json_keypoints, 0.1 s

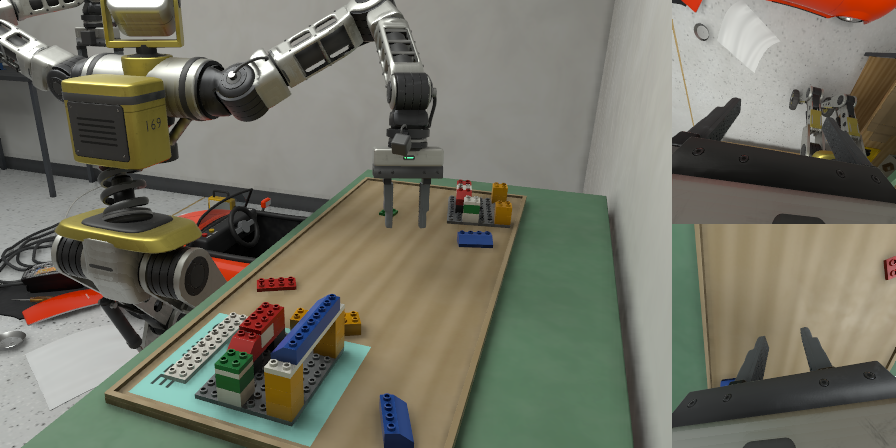R -81 -600 923, -15 -6 -99, -37 93 0, 44. L 288 364 1073, 0 0 -100, 0 -100 0, 110. Base. Camera -951 -834 1272, 86 36 -37, 38 -92 0
{"right": {"points": [-62.5, -592.3, 1041.6, -68.6, -629.5, 923.2, -92.6, -569.8, 923.2]}, "left": {"points": [288.5, 364.3, 1193.4, 288.5, 299.2, 1073.5, 288.4, 429.2, 1073.4]}, "base": [0.0, 0.0, 0.000]}

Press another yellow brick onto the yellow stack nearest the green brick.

{"right": {"points": [-121.8, -589.1, 1037.2, -122.8, -624.8, 918.3, -148.9, -566.0, 918.2]}, "left": {"points": [288.4, 364.2, 1193.5, 288.5, 299.2, 1073.5, 288.4, 429.2, 1073.5]}, "base": [-0.1, 0.0, 0.000]}
